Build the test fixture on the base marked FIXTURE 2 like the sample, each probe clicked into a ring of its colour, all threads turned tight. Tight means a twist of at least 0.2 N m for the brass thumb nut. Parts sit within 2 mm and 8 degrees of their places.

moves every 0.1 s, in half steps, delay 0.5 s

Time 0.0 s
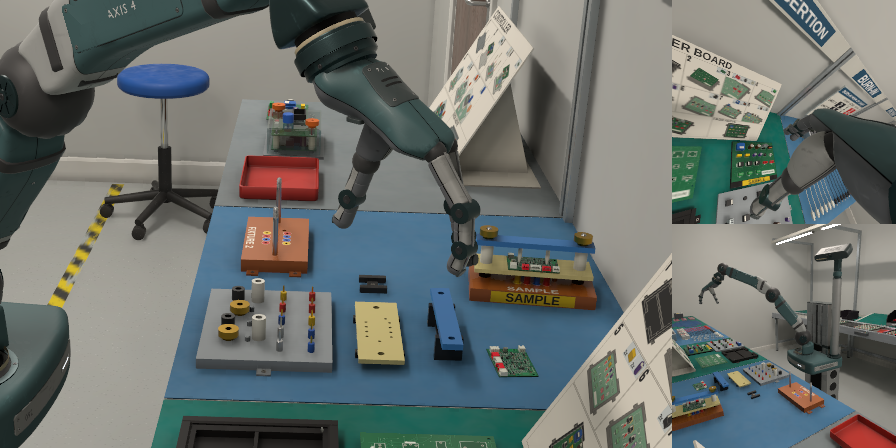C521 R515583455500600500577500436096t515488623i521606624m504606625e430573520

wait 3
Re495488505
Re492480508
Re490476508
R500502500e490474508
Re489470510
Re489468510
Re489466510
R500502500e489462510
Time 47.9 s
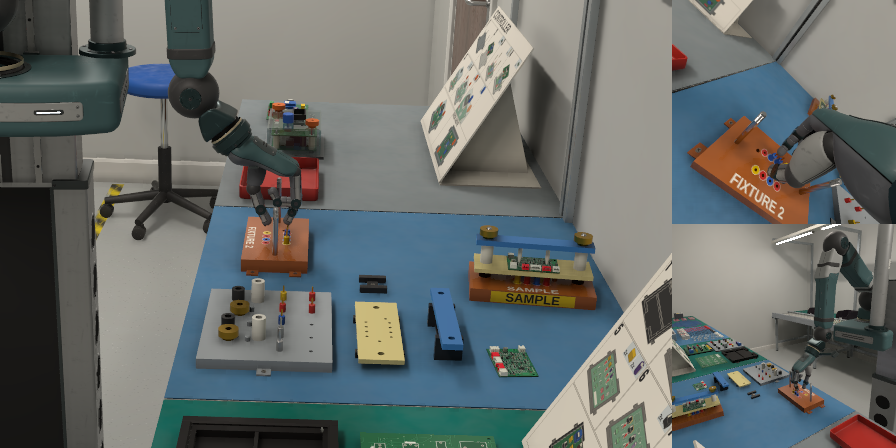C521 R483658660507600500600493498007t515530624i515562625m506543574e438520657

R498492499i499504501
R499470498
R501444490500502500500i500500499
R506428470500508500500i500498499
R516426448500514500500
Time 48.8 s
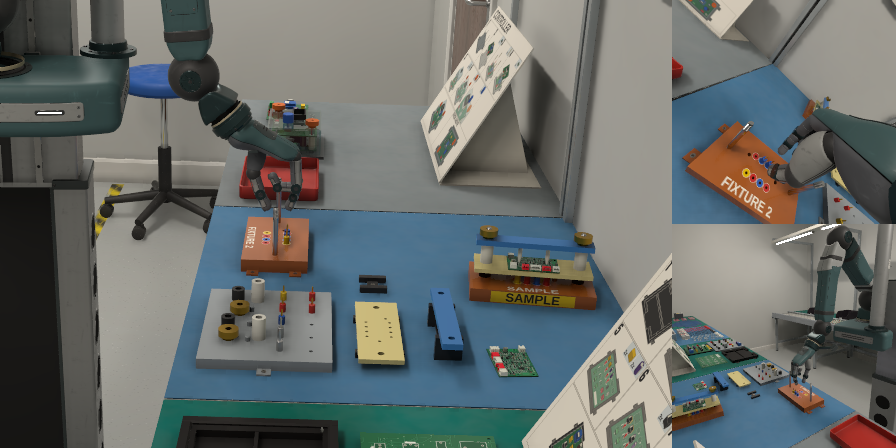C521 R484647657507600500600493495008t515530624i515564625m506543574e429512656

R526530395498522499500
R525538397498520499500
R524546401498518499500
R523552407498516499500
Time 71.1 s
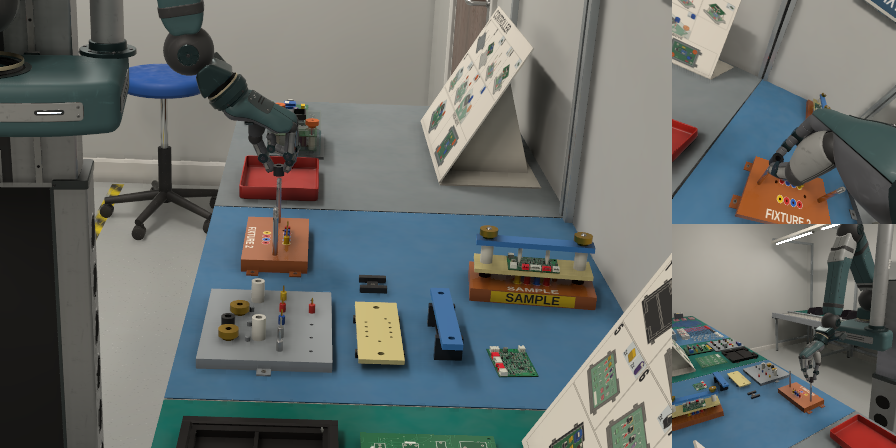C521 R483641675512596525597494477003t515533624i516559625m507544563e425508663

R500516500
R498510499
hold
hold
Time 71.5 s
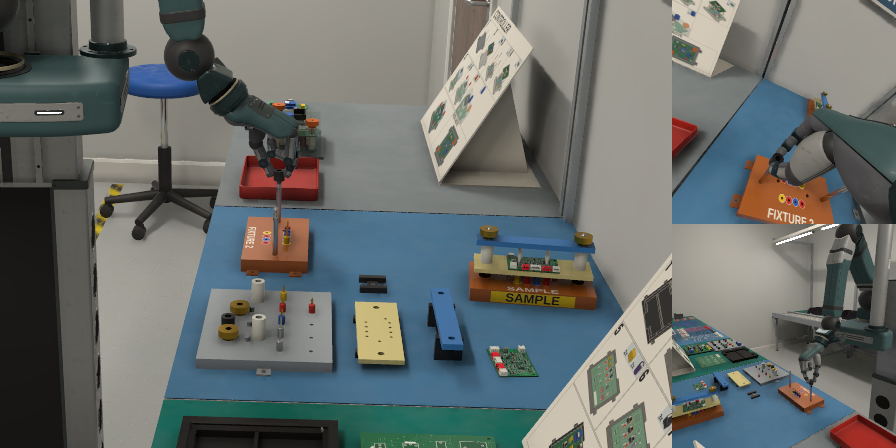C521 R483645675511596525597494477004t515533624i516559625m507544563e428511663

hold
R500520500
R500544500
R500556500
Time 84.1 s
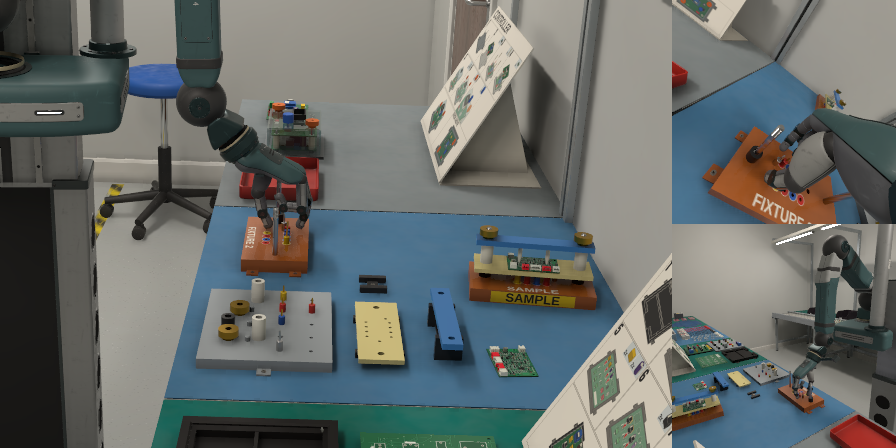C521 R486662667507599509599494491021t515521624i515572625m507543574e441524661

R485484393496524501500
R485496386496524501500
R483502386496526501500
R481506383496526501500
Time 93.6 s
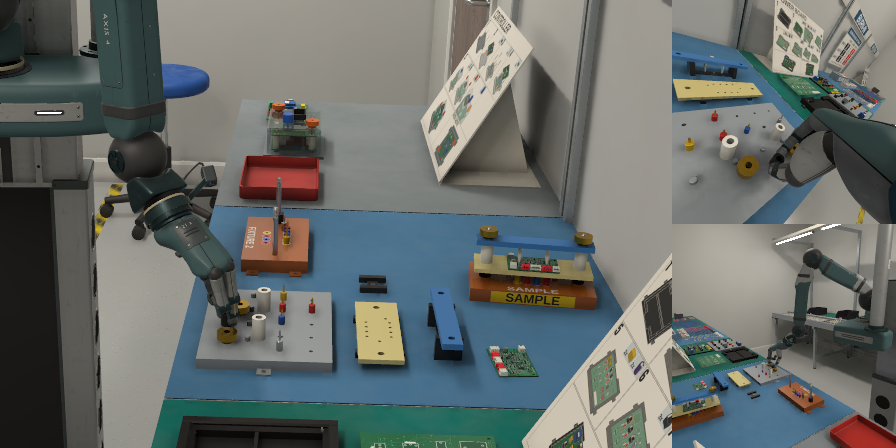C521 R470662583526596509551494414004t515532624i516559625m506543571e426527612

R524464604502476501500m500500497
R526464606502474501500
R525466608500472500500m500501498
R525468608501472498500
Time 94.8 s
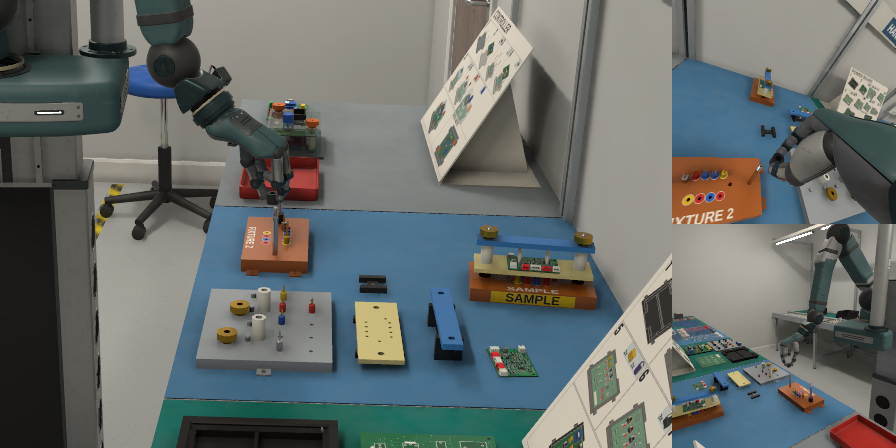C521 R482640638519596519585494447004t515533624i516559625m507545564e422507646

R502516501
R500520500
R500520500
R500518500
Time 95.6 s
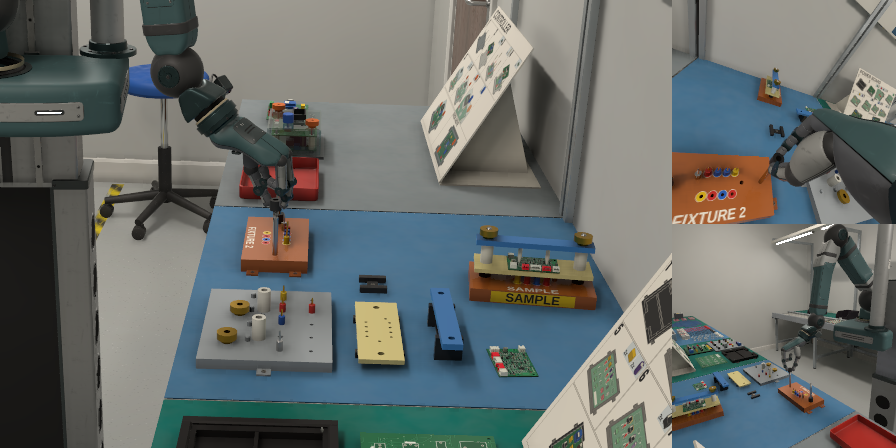C521 R483645641519596520586493449004t515533624i516559625m507545564e428512646

R500500500
R500504500
R500522500
R500542500
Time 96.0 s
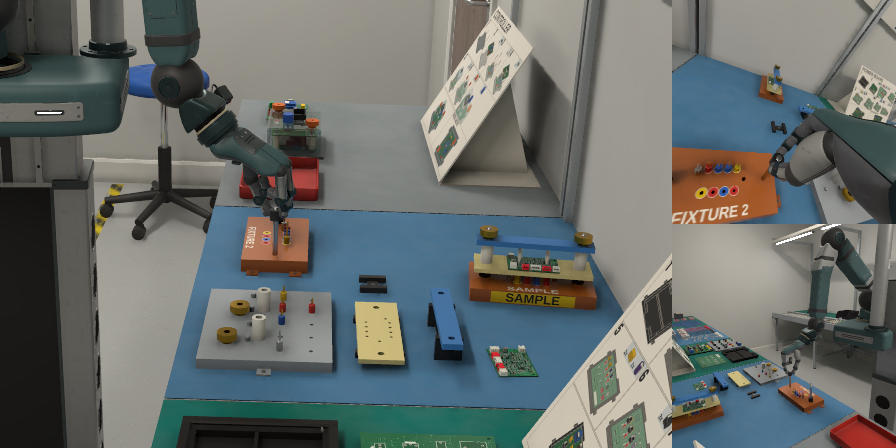C521 R483648641519596520586493449004t515533624i516559625m507545564e430513646

R500552500
R500552500
R500540500
R498526499
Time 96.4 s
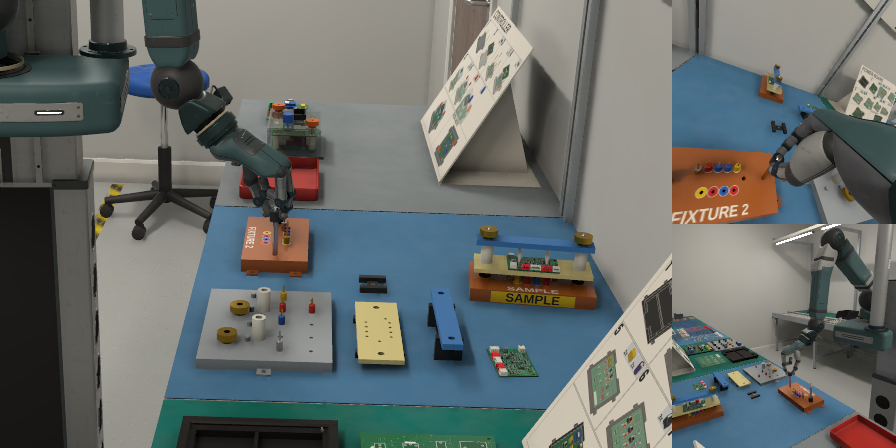C521 R483650641519596520586493449004t515533624i516560625m507545564e431515646

R498512499
hold
hold
Rt502509498i501492498m500500499
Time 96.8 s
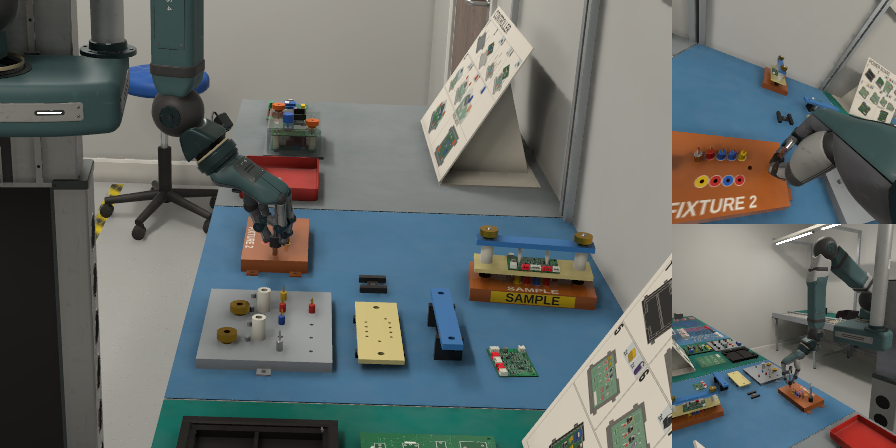C521 R483660641519596520586494449004t515533624i516560625m507545564e438523644

Rt500503499i500497499
Rt500499500i500501500m500500501
Rt500497500i500503500m500500501
Rt500495500i500505500
Rt500494500i499506500m500500503
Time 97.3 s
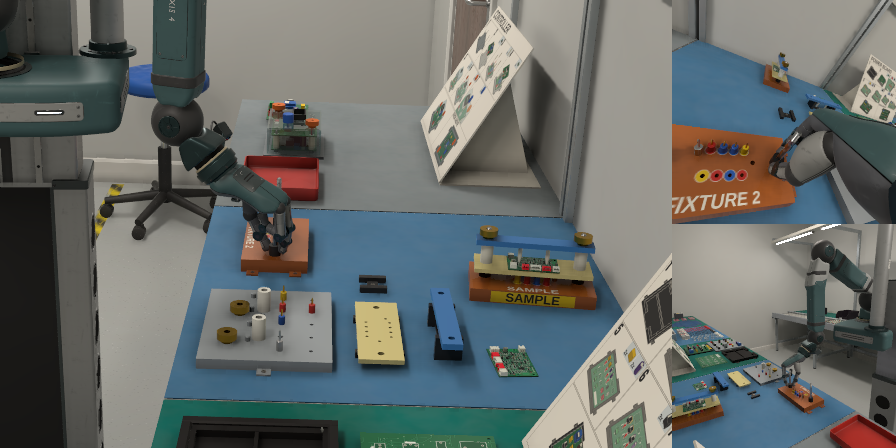C521 R483662641519596520586493449004t515533624i516560625m507545564e441526644

Rt500496500m500499507
hold
Rm500501504
Rm500500502
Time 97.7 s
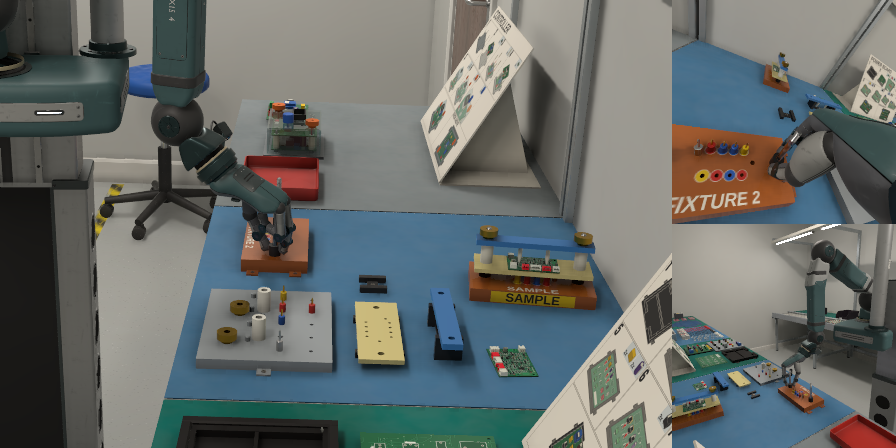C521 R483662641519596520586493449007t515531624i516562625m507545564e441526644

R500494500i500499500m500500502
R500474500
R500450500m499500502
R500424500
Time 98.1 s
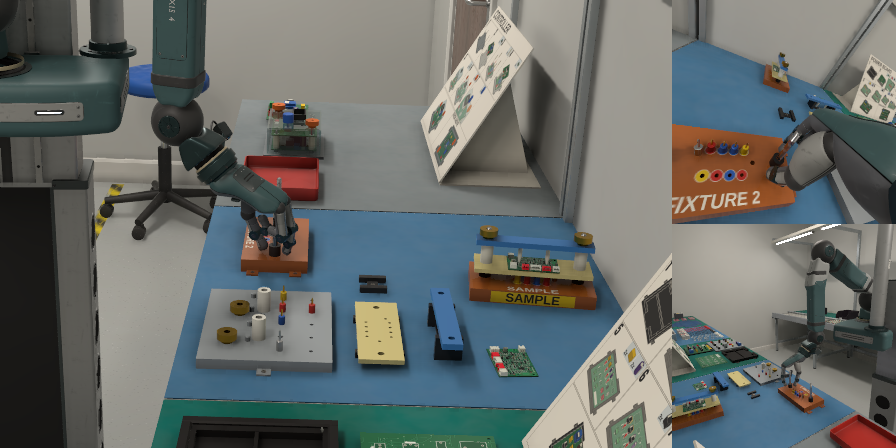C521 R483662641519596520586493449014t515526624i515568626m507544570e441526644

R499412496499500502500m500500502
R498432468497504503500m500500501
R499464435493508502500
R498494415491510504500
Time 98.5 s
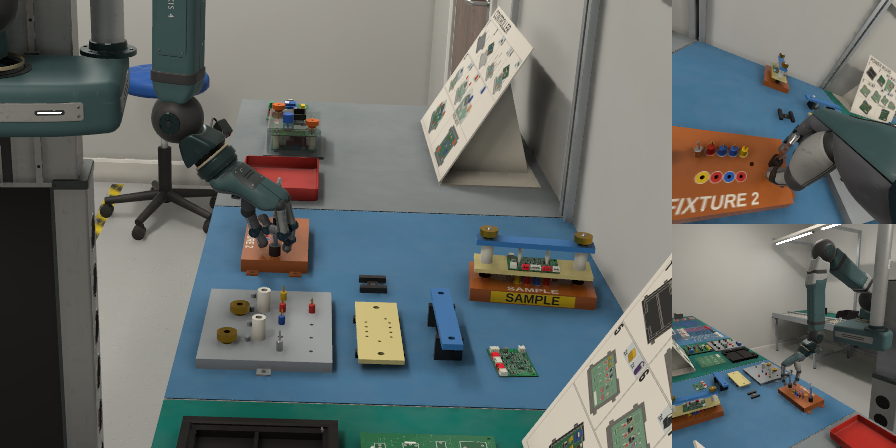C521 R483658641519596520586493449014t515526624i515567626m507544572e437521644

R499508402490510506500
R498514400490510508500
R496516398488508507500
R496518398488508507500
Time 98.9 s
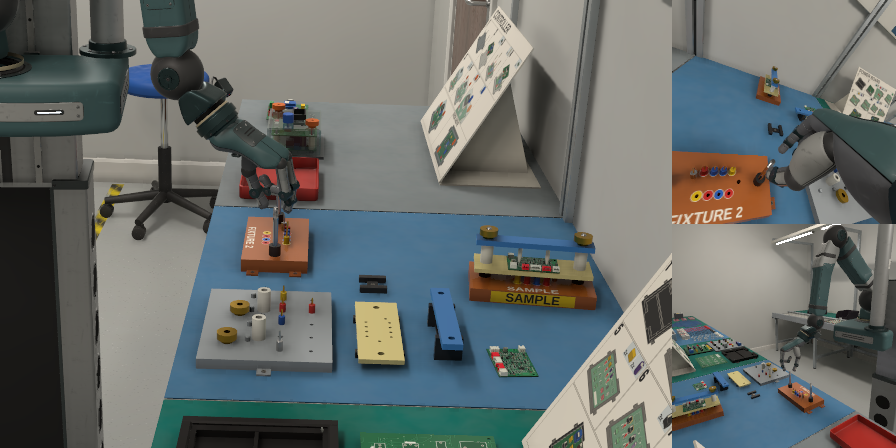C521 R483643636518597518585493447014t515526624i515567626m506544574e424509644

R497520396490508508500
R497520396490508508500
R494522397490506508500
R495524401490504508500
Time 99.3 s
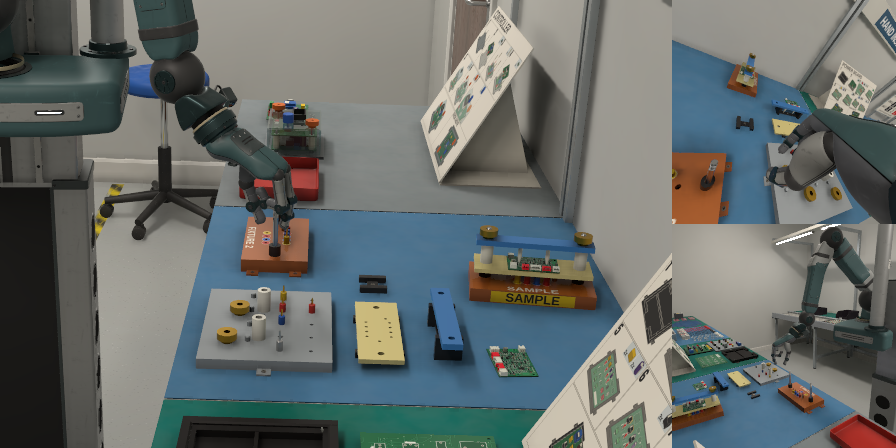C521 R482644616515598510581493442014t515526624i515567626m506544574e424512635

R495524410492504506500
R496520431495504505500
R495516455495502503500
R495510478
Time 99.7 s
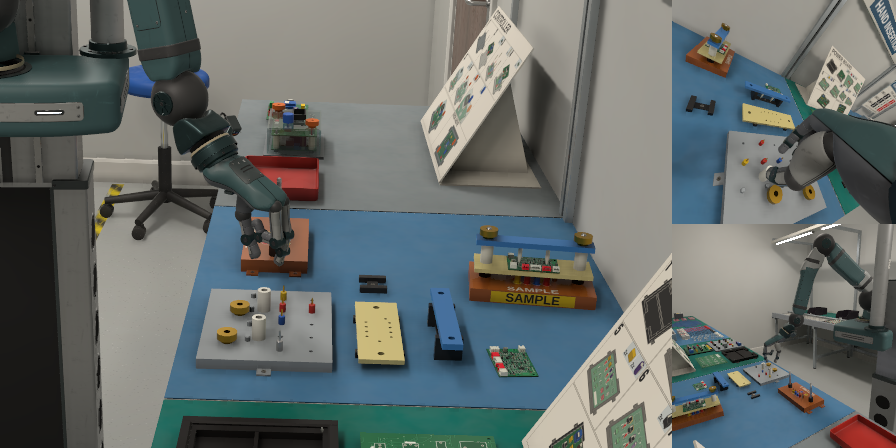C521 R482648597510599503579494439014t515526624i515567626m506544574e425516627

hold
hold
hold
hold
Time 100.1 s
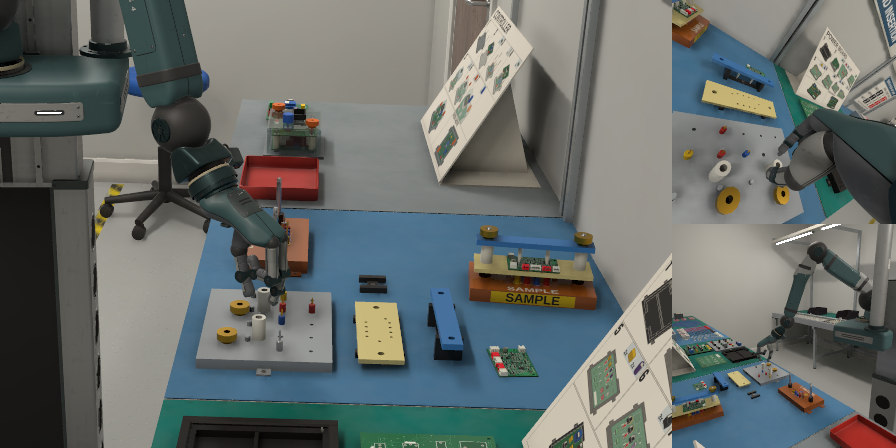C521 R481653578505600498577494437014t515526624i515567626m506544574e425522617

R500512500
R500524500
R500526500
R500520500
R500510500
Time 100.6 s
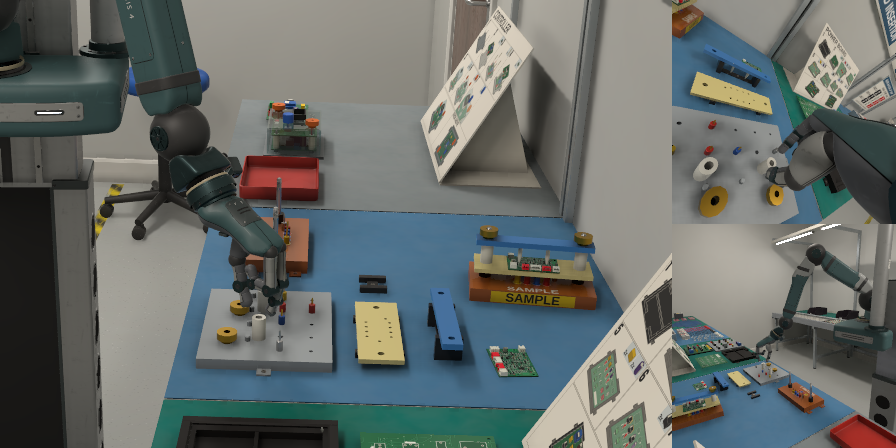C521 R481655575505600496577494437014t515526624i515567626m506544574e425524616

hold
R500500500
hold
Rt500505500i500494500
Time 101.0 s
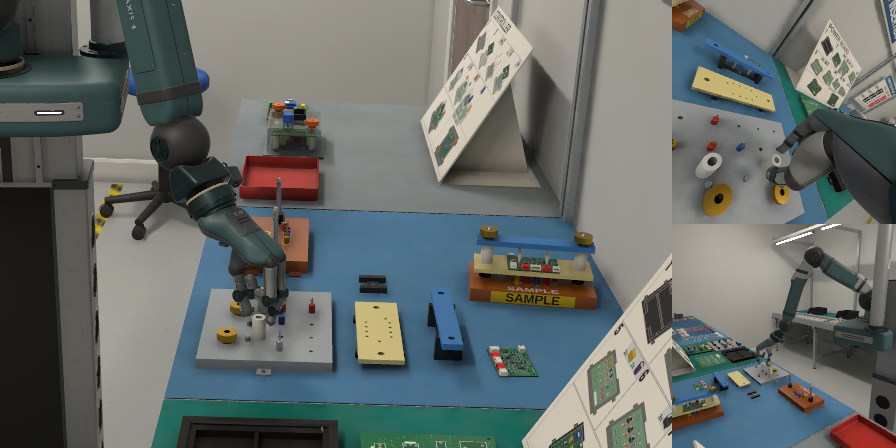C521 R481659575505600496577494437014t515526624i515567626m506544574e427527614

hold
Rt500505500i500494500
Rt500504500i501494500
Rt500504500i501494500
Rt500501500i500497499
Rt501506498i501493497m500500499
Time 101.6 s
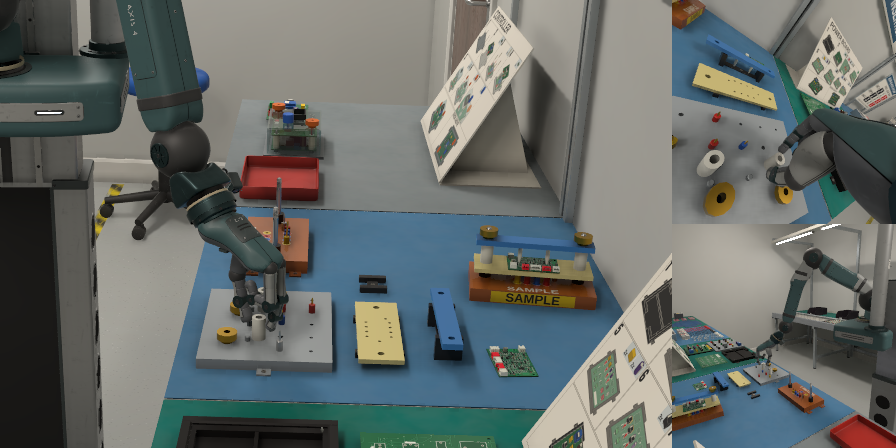C521 R481660575505600496577494437011t515528624i515565626m506544574e428528614

Rt501511497i502490496m500500497
Rt502513496i502489496
R498492506500498500500m500500497
R499486510m500500497
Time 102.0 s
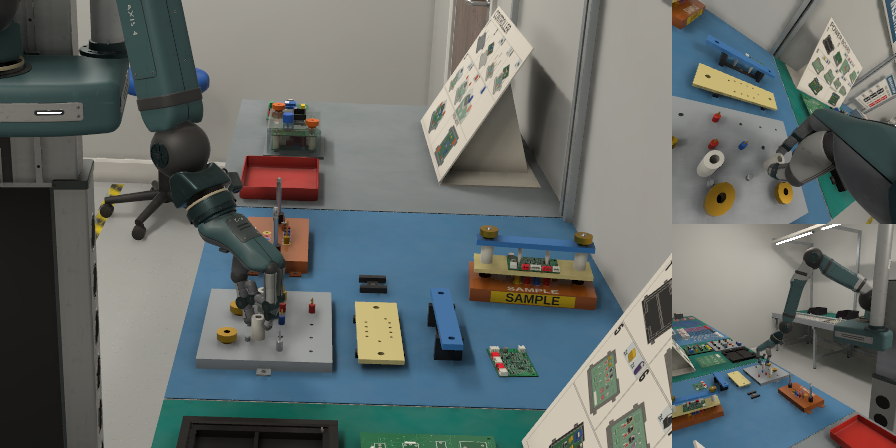C521 R481660575505600496577494437005t515531625i516560626m506544574e428528614

R499496510i501489496m500500497
R500510506m500500497
hold
R500502500m500500497
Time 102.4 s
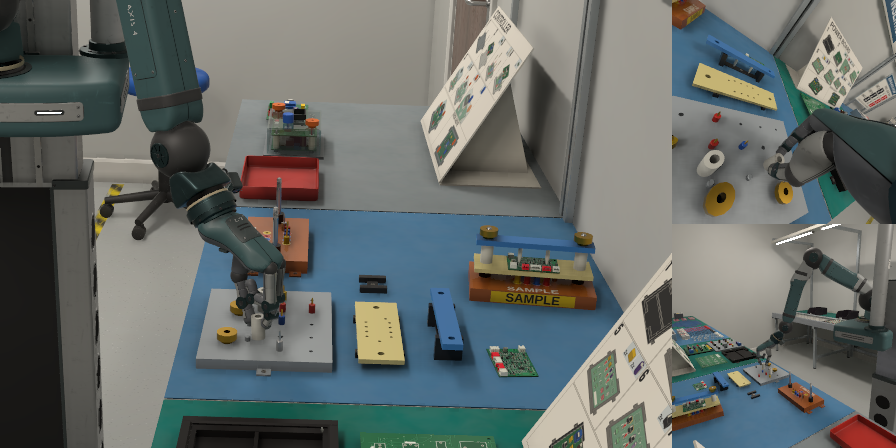C521 R481660575505600496577494437004t515532624i516558625m506544572e428528614

hold
hold
Rt501509498i501492498m500500498
Rt500503499i500497499m500501500
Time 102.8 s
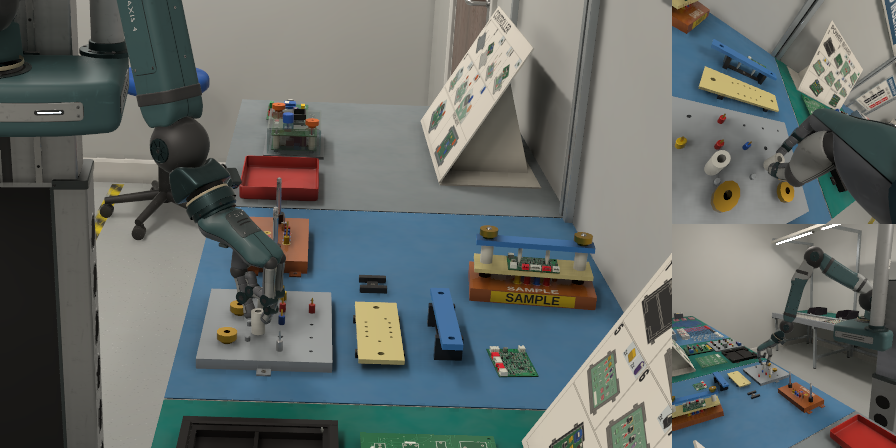C521 R481660577505600496578494437004t515532624i516559625m506544568e428527615

Rt500499500i500501500m500500501
Rt500497500i500503500
Rt500495500i499505500
hold
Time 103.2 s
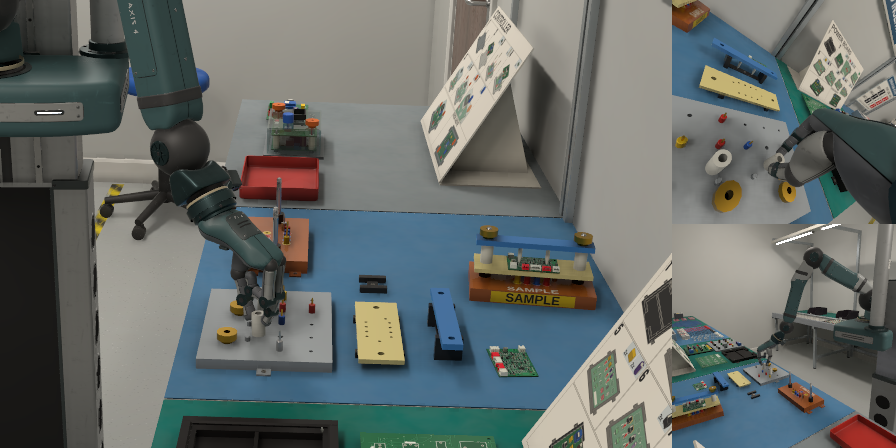C521 R481660577505600496578494437004t515532624i516559625m506544565e428527615

Rt500498500i499504500m500500502
hold
Ri500502500m500500502
Rm500500502
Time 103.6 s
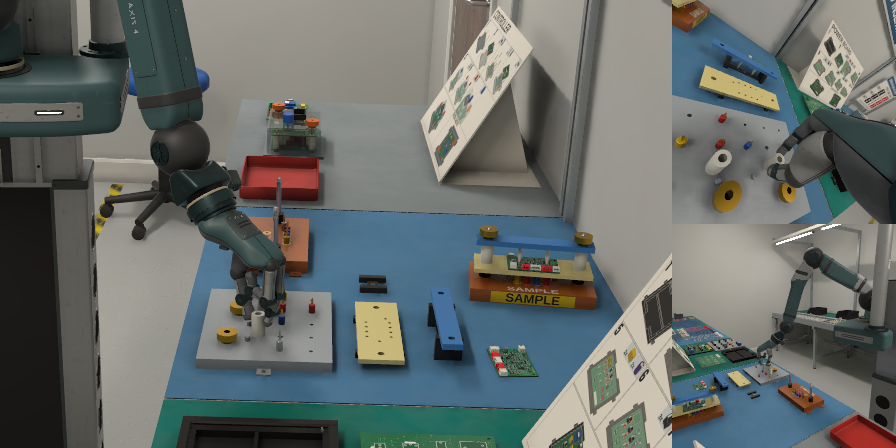C521 R481660577505600496578494437008t515530624i516561626m506544566e428527615

R500496500m500500502
R500476500m500500502
R503460497m500500502
R517470474m500500502
R534488451500502500500m500500502
R533502453500504500500m500500502
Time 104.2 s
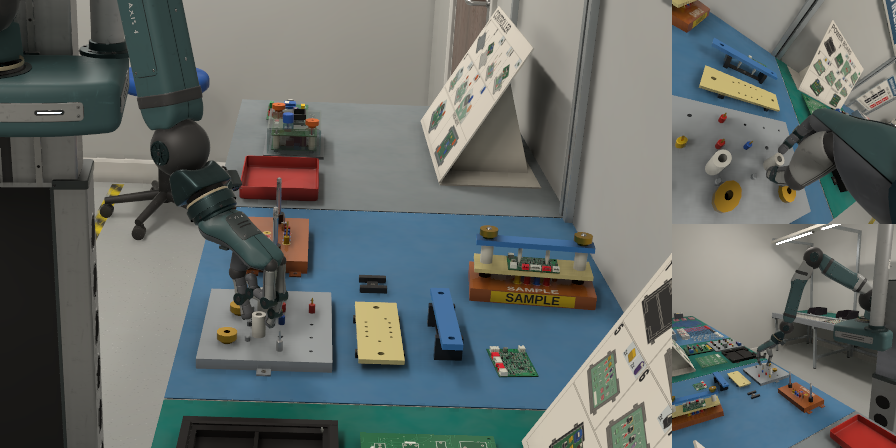C521 R481660577505600496578494437013t515527624i515566626m506544569e428527615

R523506467500502500500m500500502
R510502484
Rm500500501
hold
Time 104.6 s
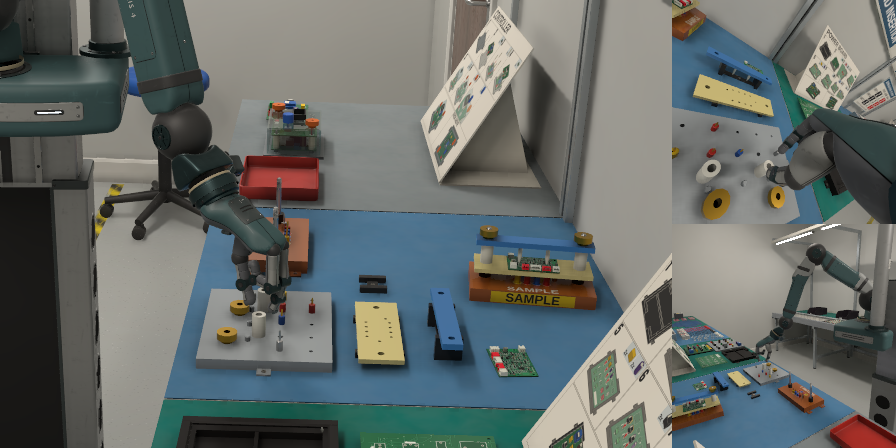C521 R484654573505600496577494437013t515527624i515567626m507544571e426525615

hold
R500520500t500502500i500497500
R499540502t501506499i501493499m500500499
R499544502t500502500i500498500m500500501
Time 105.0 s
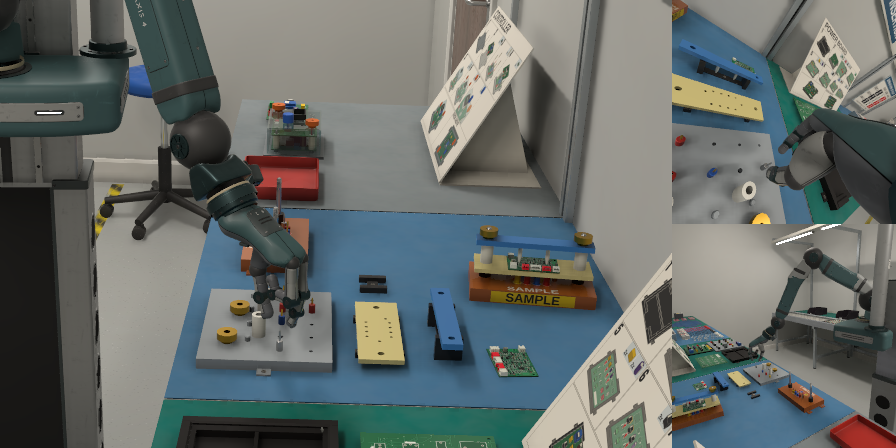C521 R488655567504600496577494436013t515527624i515567626m507544573e427528613

R500534500t500506499i500494499m500500499
R498518499t499500500i500499500m500500501
R498506501t500505499i501494499m500500499
Rt500499501i500503501m499500501
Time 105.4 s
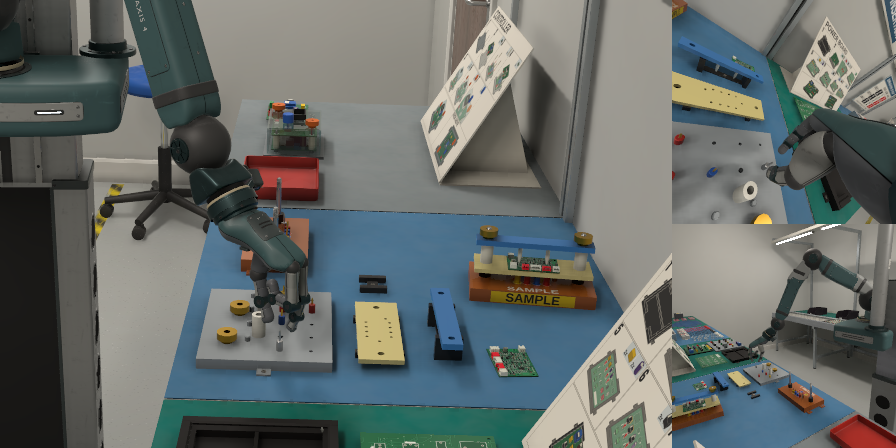C521 R488659567504600496577494436010t515529624i515564625m507544574e429531612

R500500500
Rm500500501
Rt500505500i500495500
Rt500506500
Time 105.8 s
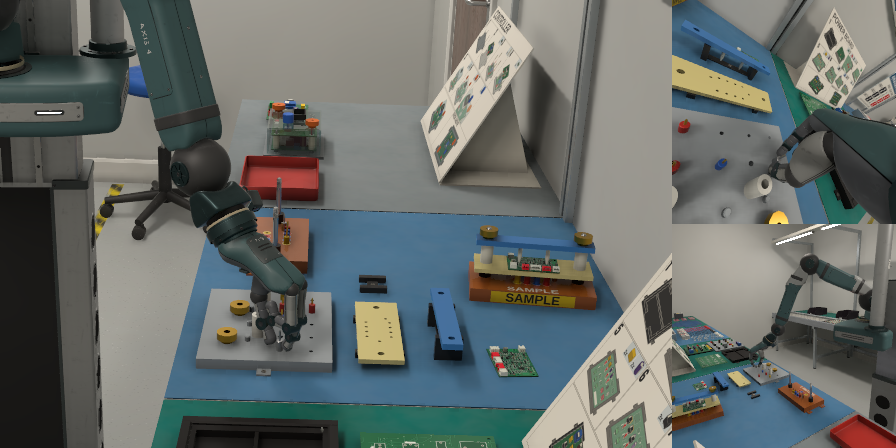C521 R488664567505600496577494436005t515532624i516560625m507544574e430534611

Rt500506500i501493500
Rt500505500i501494500
Rt500502499i500497499
Rt501506498i501493497m500500498
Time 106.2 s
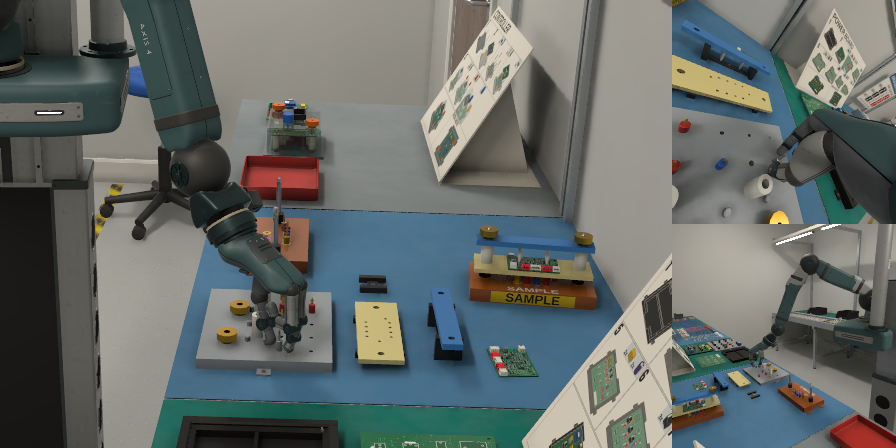C521 R488664567505600496577494436005t515532625i516562626m506544574e430534611

Rt501511496i502489495m500500497
Rt501512495i502488495m500500497
R500496500t501513496i502488496m500500497
R500484500t501512496m500500497
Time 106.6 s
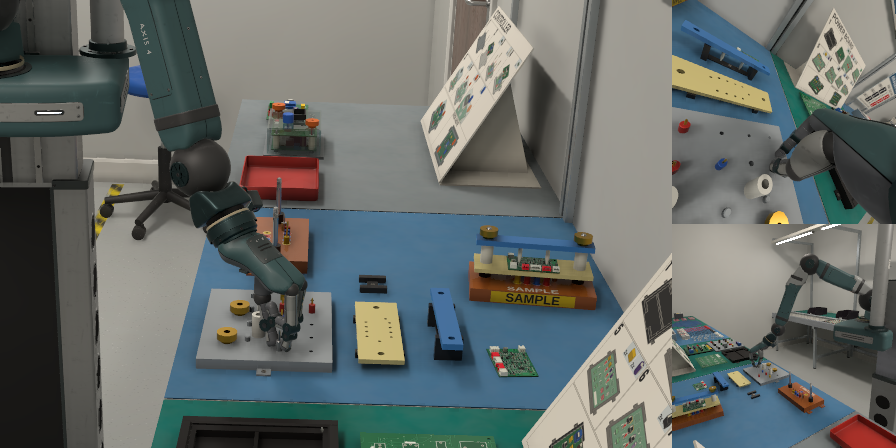C521 R488664567505600496577494436000t515537625i516557627m506544574e430534611

R499468504m500500497
R498452524500496500500m500500497
R498444547500492500500
R496444571500490500500m500500497
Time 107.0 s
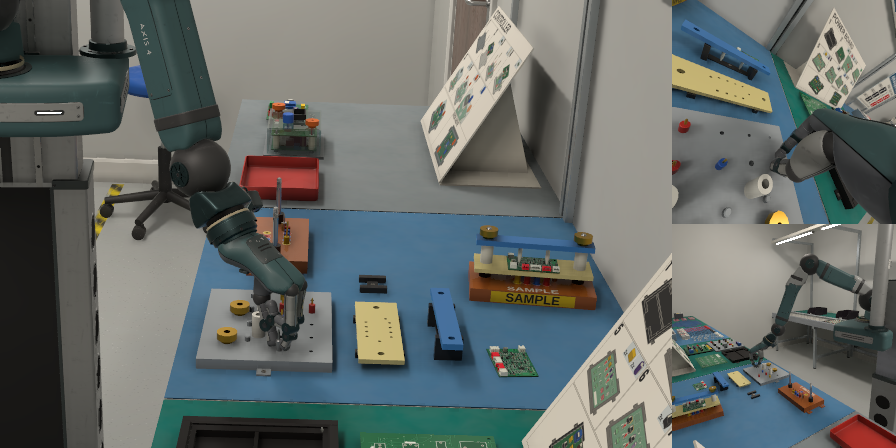C521 R488663567505600496577494436000t515538624i516556625m507544571e430534611

R493446587502486501500
R495450596502484501500m500500497
R496456600500484500500
R496460602500482500500
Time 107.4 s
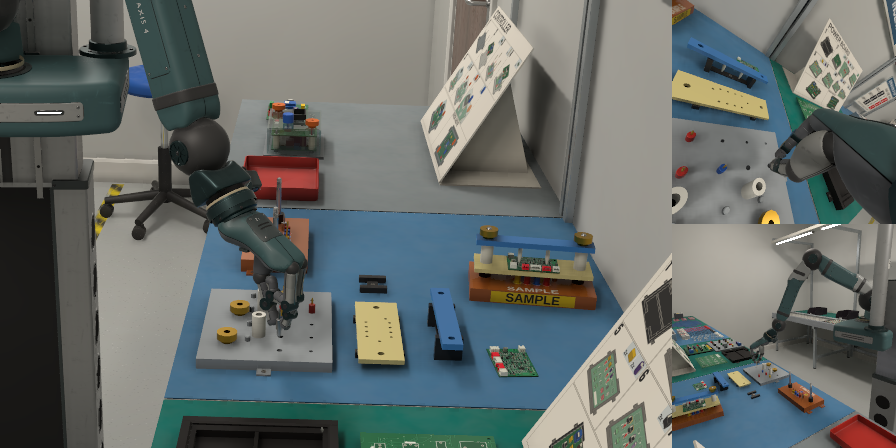C521 R488656571505600496578494438000t515538624i516556626m507544568e428529613

R495464606502480501500m500501498
R494468608501480502500
R496472609502478501500
R497478611502476501500
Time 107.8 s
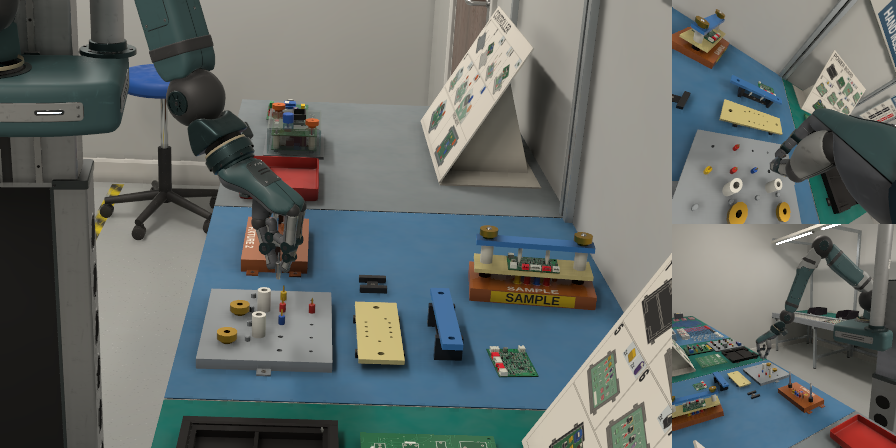C521 R486644589505600496584493446000t515538624i516556626m507544565e424517624

R497486613502476501500
R495496612502474501500
R495510612502474501500
R496534602502476501500
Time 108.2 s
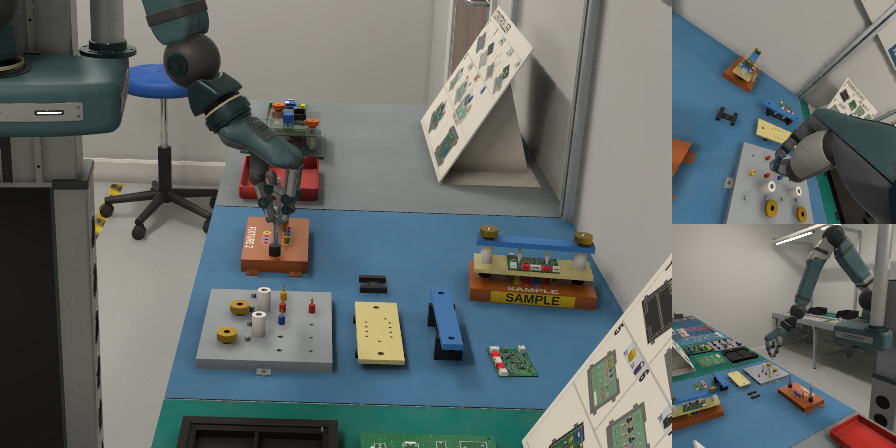C521 R485636614506600497592493461000t515538624i516556626m507545563e418506639

R498560586502480501500
R499584558502486501500
R501594529
R499578512t503511496
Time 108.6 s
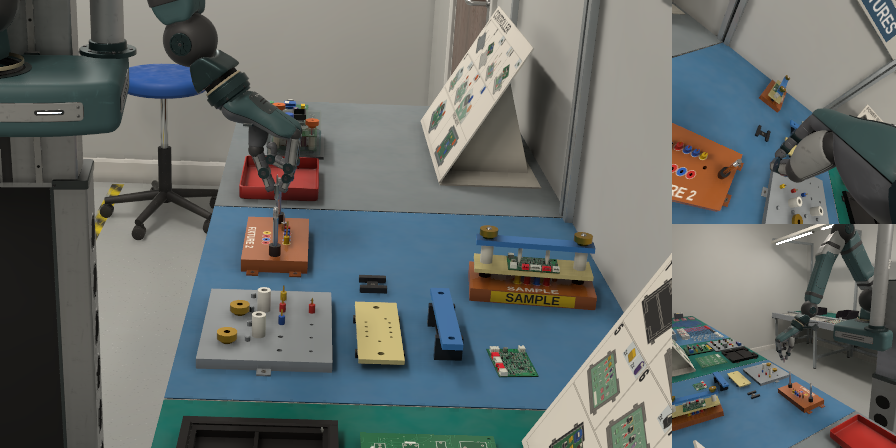C521 R484635637506600498598494479000t515538624i516556626m507545562e417503649

R500552506
R499526504t502510497i501490496
Rt501506499i501493498
Rt501505499i501495498m500500501
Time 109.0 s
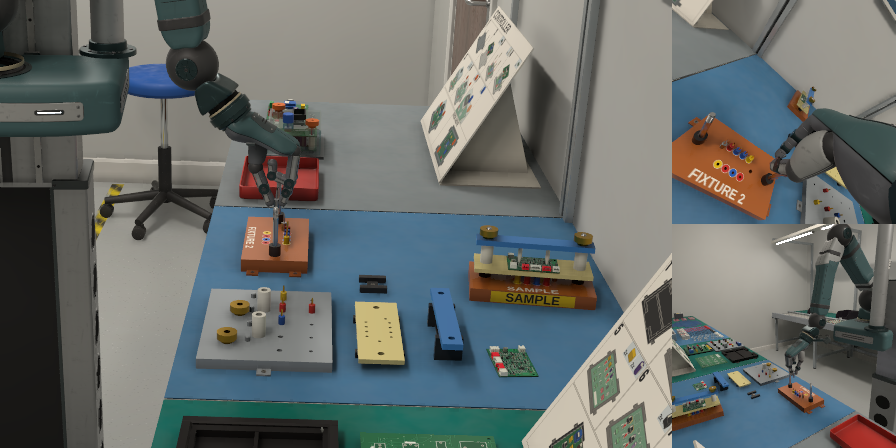C521 R483651649505600499599495489000t515538624i516556626m507545562e431514652

Rm500499502
Rm500499503
R501502498
R501506498
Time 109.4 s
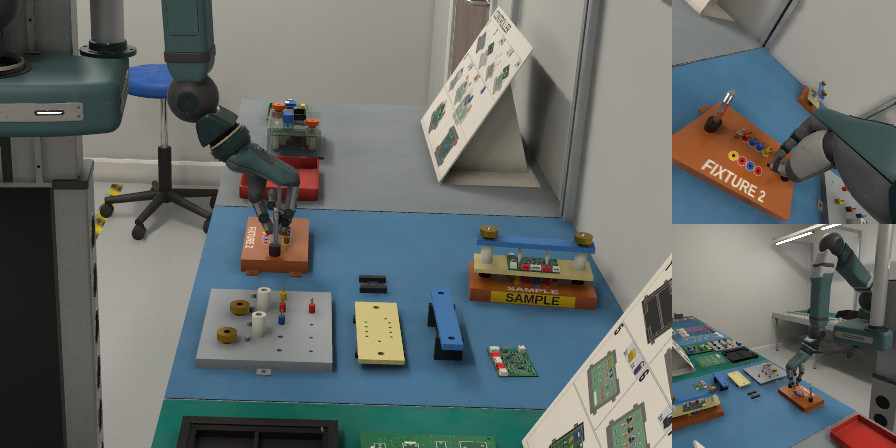C521 R483658650506600500599494489000t516537624i516555626m507545562e437520651

R499508498
R499508498
R500508500
R499508502
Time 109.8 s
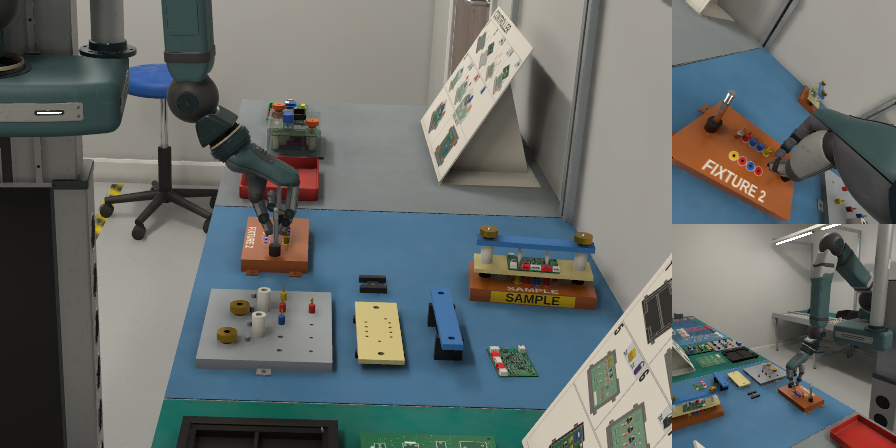C521 R483658650506600500599494489000t516537625i516556626m507544565e437520651

hold
R500502500
hold
hold
